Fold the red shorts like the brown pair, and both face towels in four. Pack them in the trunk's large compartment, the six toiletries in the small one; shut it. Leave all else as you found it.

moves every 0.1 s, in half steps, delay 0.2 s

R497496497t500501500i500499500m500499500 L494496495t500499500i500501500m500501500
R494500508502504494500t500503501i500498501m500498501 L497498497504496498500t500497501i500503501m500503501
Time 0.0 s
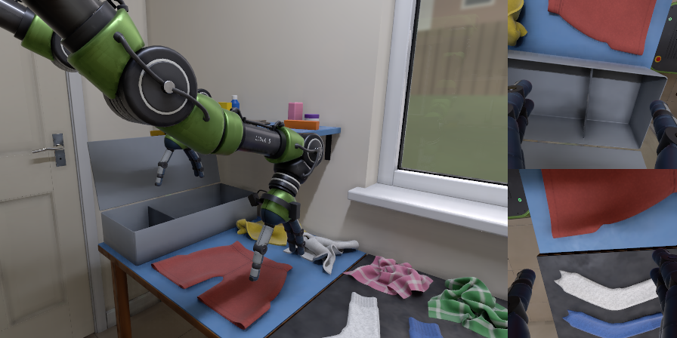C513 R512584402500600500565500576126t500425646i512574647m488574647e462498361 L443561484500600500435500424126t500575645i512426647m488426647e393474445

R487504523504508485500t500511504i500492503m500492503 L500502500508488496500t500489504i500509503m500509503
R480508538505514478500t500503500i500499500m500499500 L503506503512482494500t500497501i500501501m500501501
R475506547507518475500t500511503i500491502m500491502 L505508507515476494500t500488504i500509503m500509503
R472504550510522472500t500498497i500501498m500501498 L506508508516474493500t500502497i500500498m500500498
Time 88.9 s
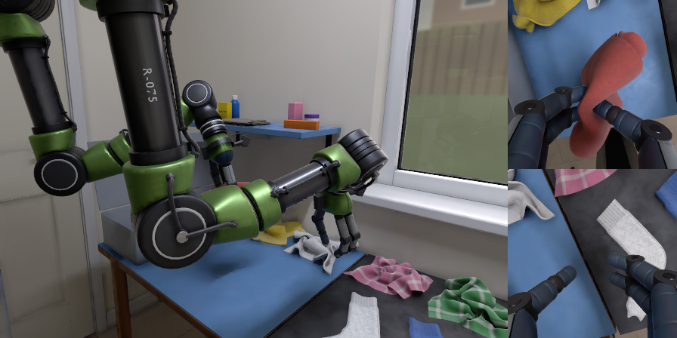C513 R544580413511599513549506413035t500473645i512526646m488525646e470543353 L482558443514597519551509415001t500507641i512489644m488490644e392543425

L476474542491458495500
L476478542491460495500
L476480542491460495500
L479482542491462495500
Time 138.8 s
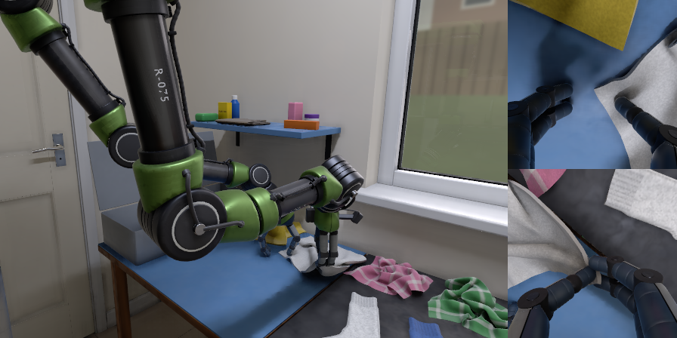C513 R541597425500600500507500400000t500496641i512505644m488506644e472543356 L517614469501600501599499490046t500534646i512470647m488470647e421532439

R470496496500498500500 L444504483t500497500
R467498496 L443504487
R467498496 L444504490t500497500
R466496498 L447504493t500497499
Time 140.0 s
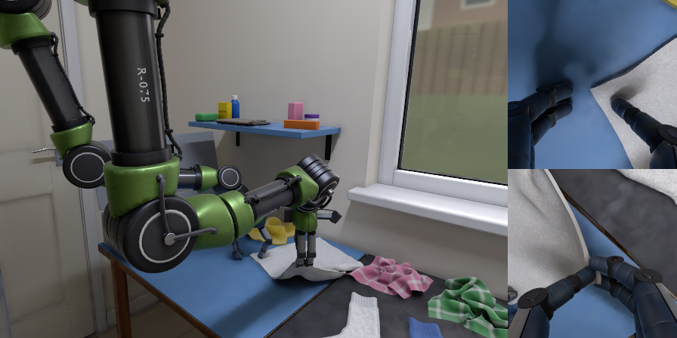C513 R528596424500600500508500400000t500496641i512505644m488506644e464544350 L497614465501600501599499490043t500530645i512470647m488470647e402540432

hold
L496500499
L496492499
L496480499
L497470497
L498466499t500499500i500501500
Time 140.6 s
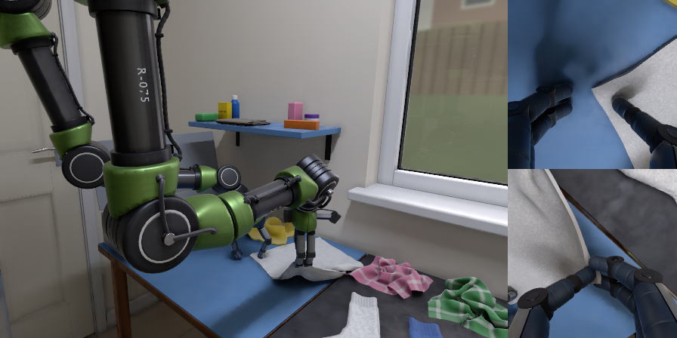C513 R528597424500600500508500400000t500496641i512505644m488506644e464544350 L497613465501600501599500490044t500531646i512470647m488470647e402540432

L504472498499492502500
L513480500499484502500t500499500m500501500
L529488503499474504500i500501500m500502500
L540492504499468504500m500501500
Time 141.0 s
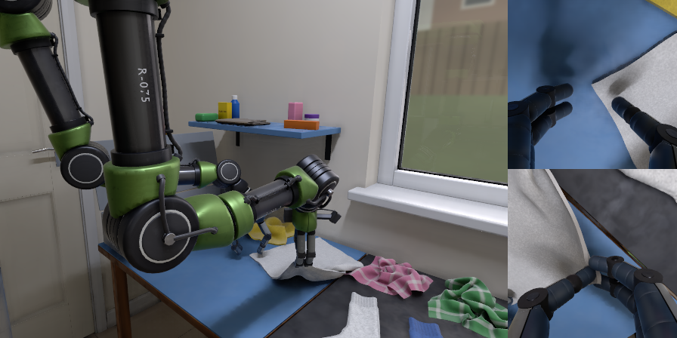C513 R528597424500600500508500400000t500496641i512505644m488506644e464544350 L497609465500600500600500490043t500530646i512471647m488470647e401540431

L545494505499464504500t500495499i500504499m500504499
R498498499 L540498504499466504500t500499500i500501500m500501500
L527504504500474503500t500499500i500501500m500501500
L514512501
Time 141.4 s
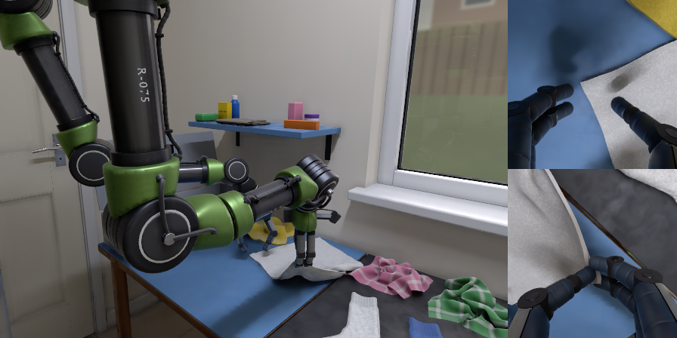C513 R528597424500600500508500400000t500496641i512505644m488506644e464544350 L502608466497600499600503506041t500529646i512472647m488472647e407539433

L503522500
L498528499
L498524499
hold
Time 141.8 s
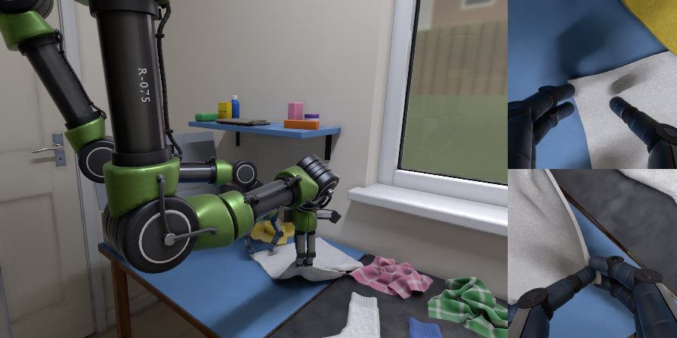C513 R528596424500600500508500400000t500496641i512505644m488506644e464544350 L506610466496600499598504517039t500528646i512473647m488473647e411537434

hold
hold
hold
hold
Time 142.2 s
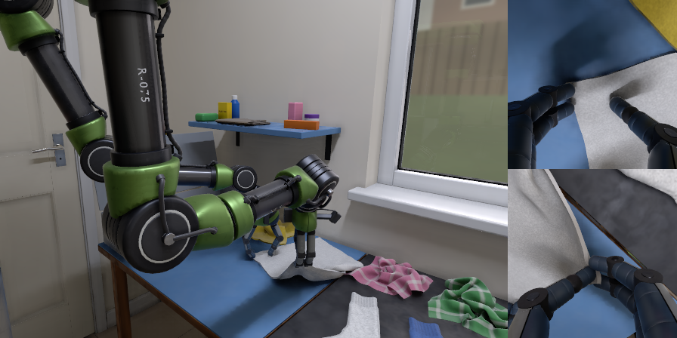C513 R528596424500600500508500400000t500496641i512505644m488506644e464544350 L506613466496600499598504517039t500528646i512473647m488473647e412537434

L497502500
L497506500
L497508500
L497510500
L496510499
L496510499
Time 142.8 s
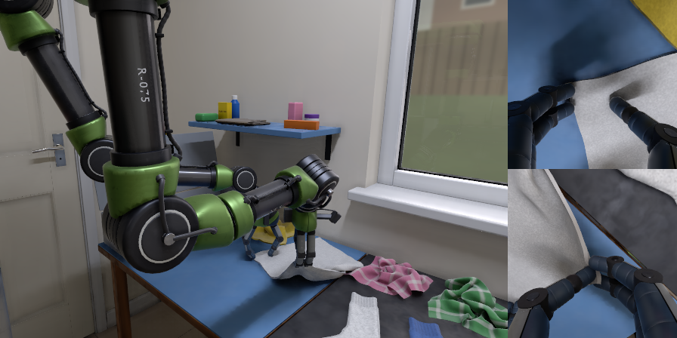C513 R528596424500600500508500400000t500496641i512505644m488506644e464544350 L506613466497600499598504517038t500528645i512473647m488473647e412537434

L496508499
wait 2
Lt500502501i500501500
Lm500501500
Lt500503501
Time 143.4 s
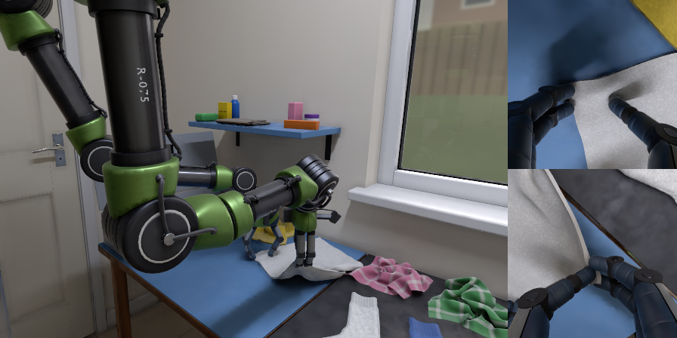C513 R528596424500600500508500400000t500496641i512505644m488506644e464544350 L506614466497600499598503517037t500527645i512473647m488473647e412537434

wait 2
L494508498500500500500t500504501
L494508498501500498500
hold
L496506499501500498500
Lt500498500i500502500m500502500
L496508499t500493499i500506499m500506499
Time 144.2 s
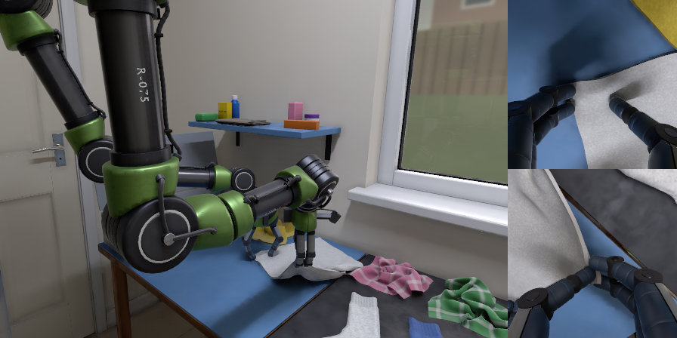C513 R528596424500600500508500400000t500496641i512505644m488506644e464544350 L506614466499600500599501517037t500528645i512473646m488473647e411537434

Lt500487497i500510498m500510498
hold
Lt500489497i500509498m500509498
L496504499t500496500i500504500m500505500
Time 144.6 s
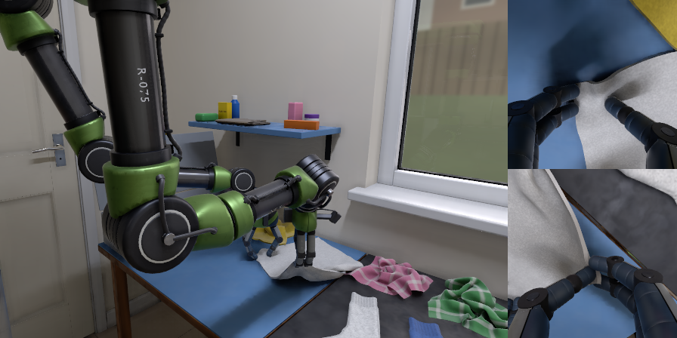C513 R528596424500600500508500400000t500496641i512505644m488506644e464544350 L506614466499600500599501517020t500518643i512481645m488481645e411537433

L496504499t500499500m500502500
Lt500504502i500497501m500498501
L497506500t500508503i500494502m500494502
L497508500t500509503i500493502m500493502
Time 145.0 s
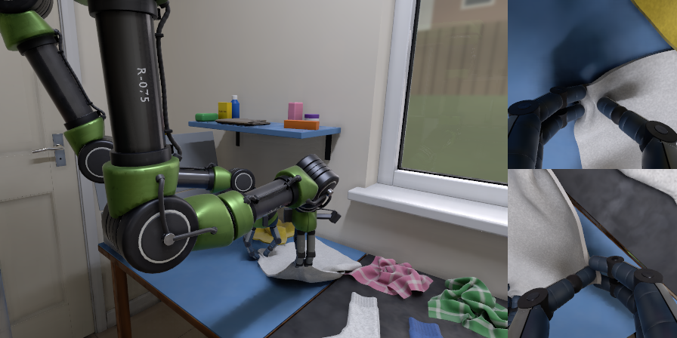C513 R528596424500600500508500400000t500496641i512505644m488506644e464544350 L506614466499600500598501517013t500514643i512485644m488485645e411537433

Lt500510503i500493502m500493502
L496508499t500510503i500493502m500495501
Lt500508503i500495503m500499501
L496508499t500507503m500501500
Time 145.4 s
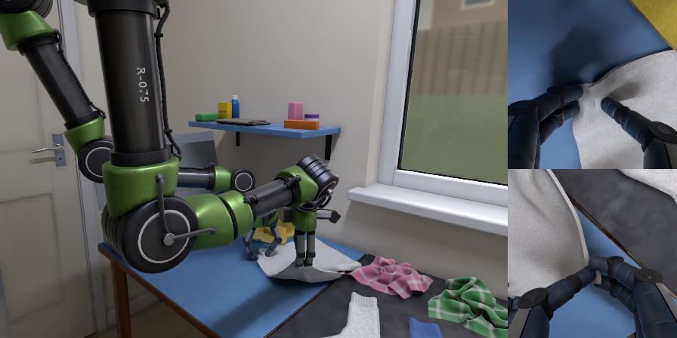C513 R528596424500600500508500400000t500496641i512505644m488506644e464544350 L506614467499600500599501517023t500519644i512481645m488478647e411537434

L494508498t500499500i500501500m500504499
L494508498t500488496i500509497m500511496
Lt500480491i500515494m500517494
L494506498t500482493
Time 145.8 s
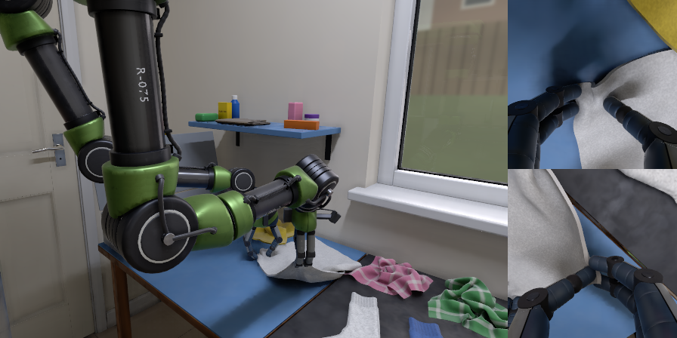C513 R528596424500600500508500400000t500496641i512505644m488506644e464544350 L506614467499600500599501517024t500521645i512480646m488479646e411537434

L496502499t500487494i500511496m500511496
L496502499t500491497i500507499m500508498
L496504499t500493498i500505500m500506499
L496506499t500495499i500503500m500504499
Lt500497500i500502501m500503500
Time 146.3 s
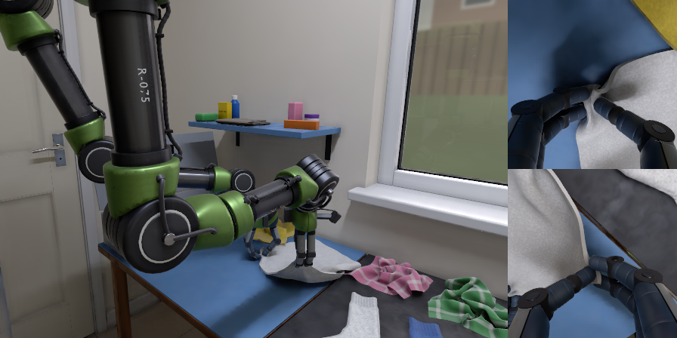C513 R528596424500600500508500400000t500496641i512505644m488506644e464544350 L506614466499600500598501517005t500510641i512489643m488488644e411537433

L497508500t500499501i500500501m500502500
Lt500497500i500502501m500503500
L496508499t500498500
L496508499t500493498i500506499m500508498
L496506499t500492497i500507498m500509497
Lt500486493i500512495m500514494
Lt500484492i500513495m500515494
Lt500478488i500517492m500519491
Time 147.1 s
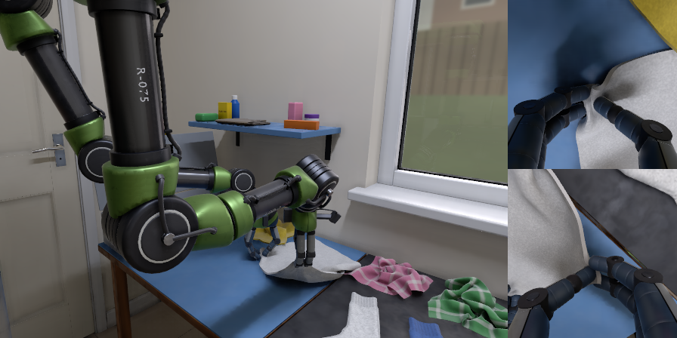C513 R528596424500600500508500400000t500496641i512505644m488506644e464544350 L506614466499600500598501517005t500510643i512489645m488487646e411537434

Lt500477487i500518492m500520491
hold
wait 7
R496496499500502497500 L487492500501502498500
R493492499503504497500 L479476501503502497500
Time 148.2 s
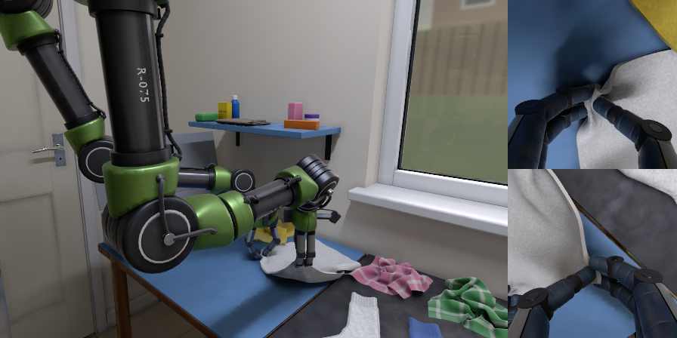C513 R528596424500600500508500400000t500496641i512505644m488506644e464544350 L506614466499600500598501517002t500509642i512491643m488489645e411537434

R490488500504506495500 L472460500504504495500m500519491
R487486500505506494500 L469446500505504494500i500518492
R486480499506506492500 L468440502506504492500t500477487
R483478499508506493500 L463438504508504491500
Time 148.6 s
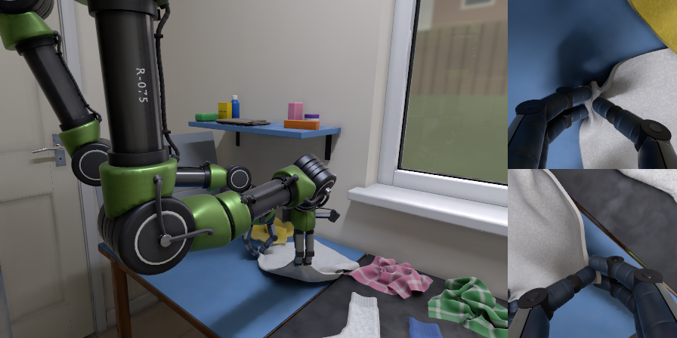C513 R527595424502600502505502400000t500496641i512505644m488506644e462544349 L503610467501600502599499516001t500509642i512491644m488490644e405539432

R482472500509504492500 L462436505509504492500
R479468504509504492500 L459434506509504492500m500519491
R477460507510504490500 L457432506509502492500t500477486
R474454507510504490500 L454432506509502492500
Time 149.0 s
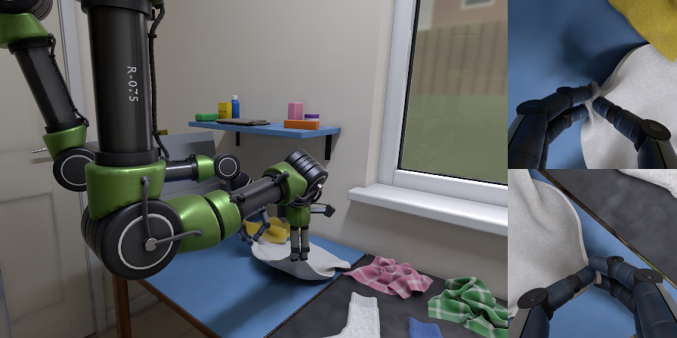C513 R525591424506600506503506400000t500496641i512505644m488506644e458543345 L497600467506600506599494513001t500508642i512491644m488490644e397542429

R474448507510504490500 L454430509512502492500
R474444510512504492500 L456430510512504492500
R476440511512506492500 L460428514512504492500
R477440512512506492500 L463426517510504490500
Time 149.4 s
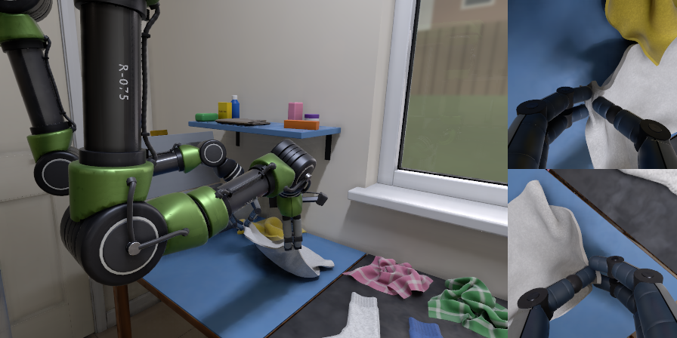C513 R521584425511599512501512401000t500496641i512505644m488506644e455543341 L491589469510599512599488511001t500509642i512491644m488490644e388543426

R482436516512506492500 L468424520510504490500
R485432521513506490500 L471424523513502490500
R490428525513508490500 L474424525513502490500
R492424529515508491500 L477424525513502490500
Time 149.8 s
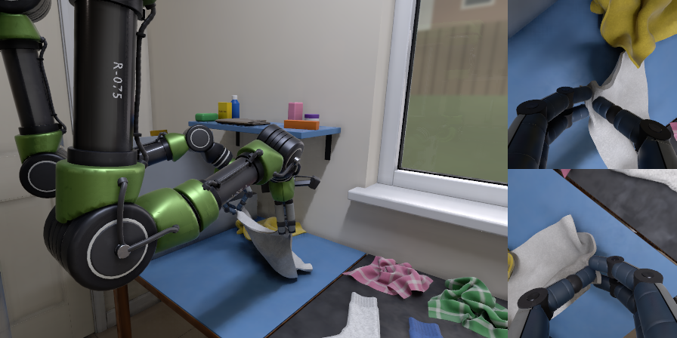C513 R519575428515597517499517402000t500496641i512505644m488506644e453542339 L486579471515597517598483509001t500509642i512491644m488491644e384543424

R496422530515508491500 L480424525513504490500
R499422530515508491500 L484426523513504490500
R501424527513506490500 L488428521513502490500
R504428524513506490500 L492430516513502490500
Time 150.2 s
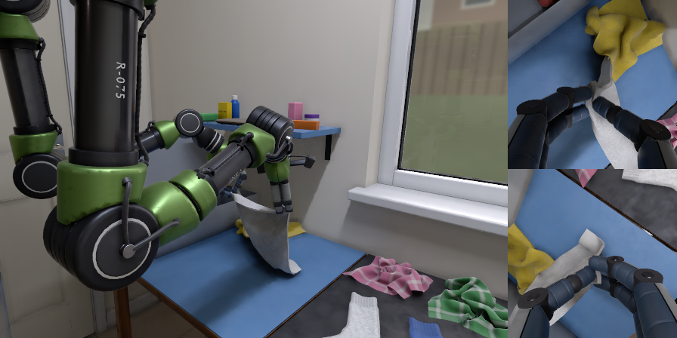C513 R518562433521595524495526404000t500496641i512505644m488506644e454543339 L483565476521595524597477505000t500509643i512491644m488491644e381544423

R506432521513504490500 L496432515513502490500
R506434518513502490500 L499436514513500490500
R509440515512500489500 L501440514512500489500
R507446513512500489500 L503446513510500490500
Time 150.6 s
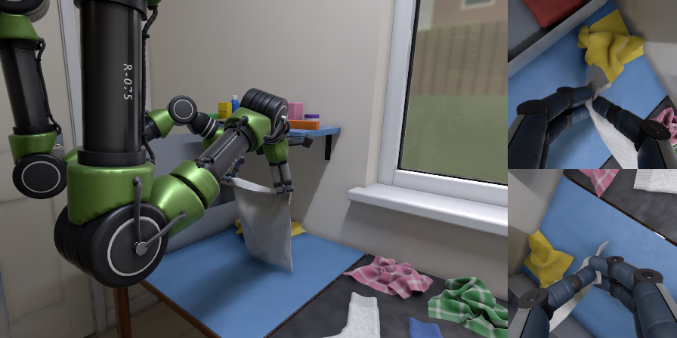C513 R519551437527592530494533406000t500496641i512505644m488506644e456543341 L482555479526591531596472503000t500509643i512491644m488491644e381544423

R505460509 L502460507508500493500
hold
R500490500m500483491 L498490499503500497500
hold
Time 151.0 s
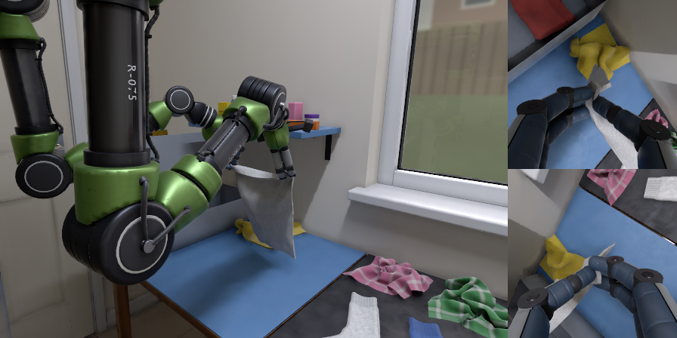C513 R520544439531589535496538407000t500496641i512505644m488506644e457543342 L482548480530589535595468501000t500509643i512491644m488491644e382544423

hold
hold
hold
hold
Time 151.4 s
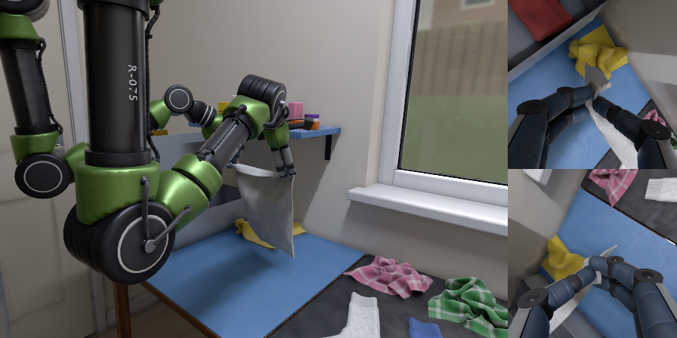C513 R520544439531589535496538408000t500496641i512505644m488506644e457543342 L482548480531588535594467501000t500509643i512491644m488491644e382544423

hold
R500500497 L498500499
hold
hold
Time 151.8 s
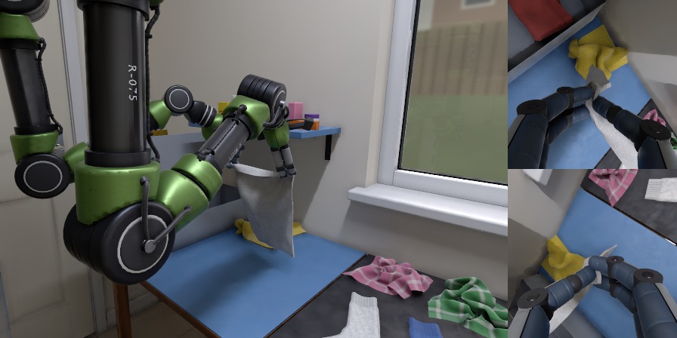C513 R520544439531589535496538408000t500496641i512505644m488506644e457543342 L482548480531588535594467501000t500509643i512491644m488491644e382544423

hold
hold
hold
hold
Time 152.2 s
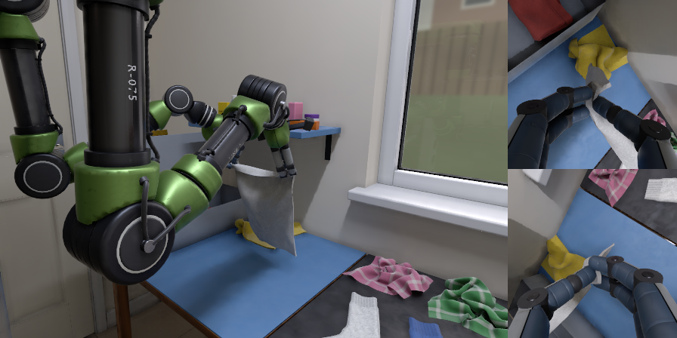C513 R520544439531589535496538408000t500496641i512505644m488506644e457543342 L482548480531588535594467501000t500509643i512491644m488491644e382544423

hold
hold
hold
hold
